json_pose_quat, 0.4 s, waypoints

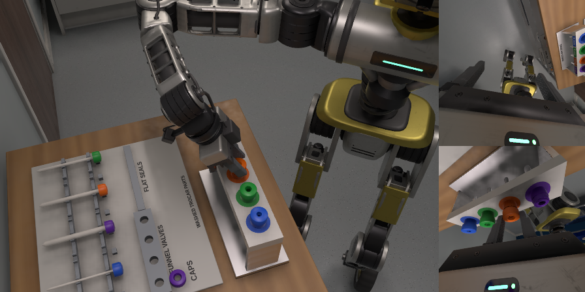R 331 -246 164, -21 45 -87, -91 -42 0, 32. L 307 149 382, 0 0 -100, 0 -100 0, 110. Base. Camera 848 -81 910, -57 -23 -79, -37 93 0
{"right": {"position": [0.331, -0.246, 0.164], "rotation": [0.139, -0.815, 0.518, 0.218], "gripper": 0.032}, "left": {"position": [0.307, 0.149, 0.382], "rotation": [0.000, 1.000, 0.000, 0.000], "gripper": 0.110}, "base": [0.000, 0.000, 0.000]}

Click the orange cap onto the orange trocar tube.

{"right": {"position": [0.331, -0.246, 0.150], "gripper": 0.000}}
